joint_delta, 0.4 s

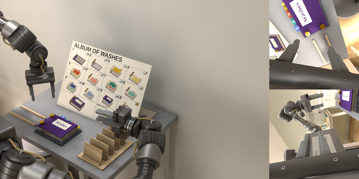R joints 61 60 -46 108 -36 61 -17, 442 -202 212, -28 96 0, 0 0 -100, 20. L joints 137 20 -112 122 -62 35 -108, 415 134 149, 0 0 -100, -87 50 0, 70. Torso joints 530. Camera -325 -1206 1136, 57 61 -54, 72 -69 -2

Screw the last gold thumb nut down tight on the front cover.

L511501498482489519478500
